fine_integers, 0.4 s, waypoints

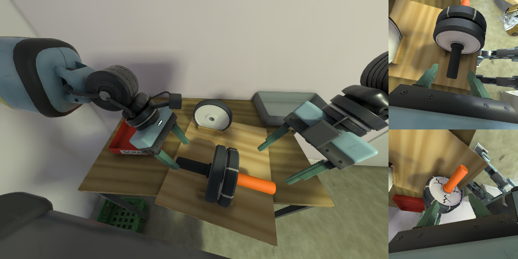R 401 -135 901, -21 43 -88, -78 -62 -12, 70. L 408 92 854, -4 -53 -85, -100 9 -1, 71. Base. Head 12 49. Camera 234 16 1159, 65 13 -75, 20 -98 0
40096,-13458,90143,-25161,11710,5526,7012,40834,9182,85416,18042,-19846,5261,7058,0,0,0,2015,8492

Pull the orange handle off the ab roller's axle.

39029,-14626,87533,-20814,15821,6201,7012,40519,9149,85191,18019,-19847,5219,7058,-1,8,0,1992,8491
